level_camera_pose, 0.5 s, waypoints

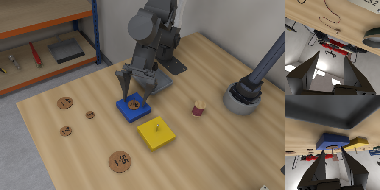R 19 476 397, -21 70 -69, 96 1 -28, 50. L 243 391 -14, -77 49 -41, 56 20 -81, 75. Camera 511, 6 75 66, 100 -9 0
R505619349479570431596501472050 L561598246423549459556520419075

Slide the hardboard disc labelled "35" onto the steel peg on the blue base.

R505606352479569431596501472050
